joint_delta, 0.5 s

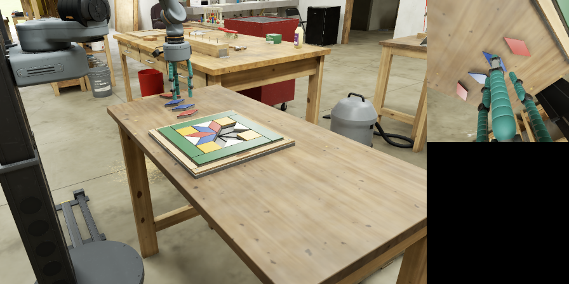R joints 48 -75 51 105 -8 28 26, 499 57 67, 1 0 -100, -8 -100 0, 60. Torso joints 880. Base. Camera -8 -1116 451, 44 79 -43, 87 -50 -4

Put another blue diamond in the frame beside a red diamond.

R415508546443502513428500 B500500500
